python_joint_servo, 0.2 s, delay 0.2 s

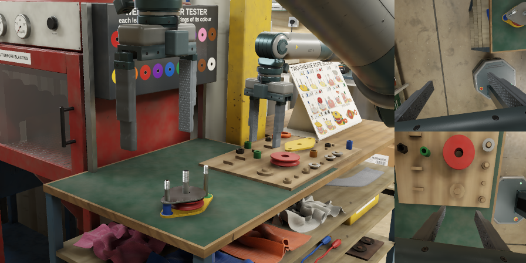R joints 89 42 -86 118 -90 92 -6, 533 -181 120, 2 2 -100, -99 16 -1, 69. L joints -10 116 23 125 118 -85 42, 408 418 282, 0 0 -100, 0 -100 0, 128. Torso joints 731. Base. Camera -68 985 474, 56 -79 -25, -81 -58 2
right.servo_j([1.552, 0.738, -1.506, 2.056, -1.573, 1.599, -0.096])
right.gripper.move(0.069)
left.servo_j([-0.170, 2.020, 0.409, 2.186, 2.055, -1.482, 0.726])
left.gripper.move(0.128)
torso.move(0.731)
base.move(0.000, 0.000, 0.000)

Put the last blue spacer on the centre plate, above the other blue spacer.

right.servo_j([1.537, 1.063, -1.484, 2.125, -1.556, 1.616, -0.352])
right.gripper.move(0.060)
left.servo_j([-0.171, 2.022, 0.409, 2.186, 2.055, -1.482, 0.726])
